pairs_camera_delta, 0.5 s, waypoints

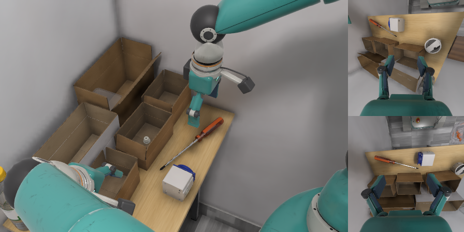R 70 -14 834, 1 68 74, -46 66 -59, 96. L -129 144 686, 25 22 94, -38 92 -12, 57. Camera 823, -1 -68 -74

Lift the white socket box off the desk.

R: position x=-34 y=+73 z=+10 rotation rx=+0.0 ry=+0.6 rz=+1.1 | L: position x=+62 y=+1 z=+19 rotation rx=+18.4 ry=+7.6 rz=-5.7 grip=-17
